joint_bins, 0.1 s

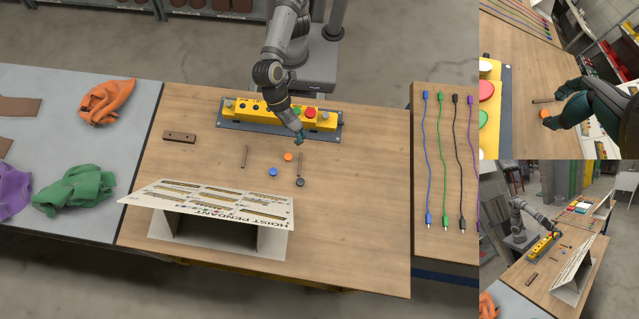R joints -27 7 -36 102 39 56 -68, 486 43 119, -3 1 -100, 73 68 -2, 45, tips 13 11 105, 20 68 106, 5 68 105. Torso joints 389. Base. Camera 956 25 1035, -37 -12 -92, -16 98 -7

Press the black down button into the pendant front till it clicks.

138 151 134 102 139 138 120 142 128 128 128 128 128 128 128 128 128 128 128 128 128
